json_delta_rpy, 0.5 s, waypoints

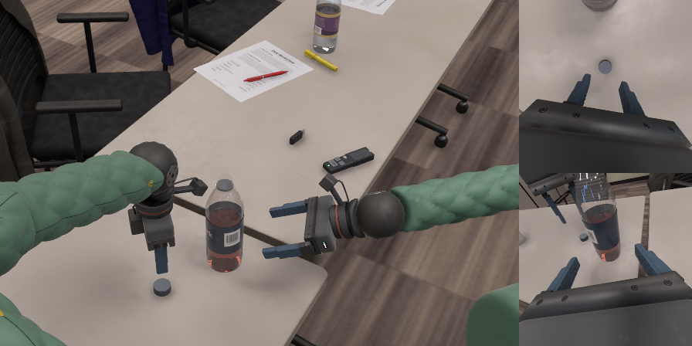R 677 -188 102, 69 62 -37, 67 -74 0, 100. L 764 15 101, 0 0 -100, -92 40 0, 52. Camera 35 437 1007, 57 -51 -65, -65 -76 4

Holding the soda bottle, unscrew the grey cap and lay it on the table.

{"right": {"position": {"x": -2.0, "y": -2.2, "z": 1.8}, "rotation": {"roll": -0.1, "pitch": -0.1, "yaw": 0.0}}, "left": {"position": {"x": 0.6, "y": 0.2, "z": 2.7}}}
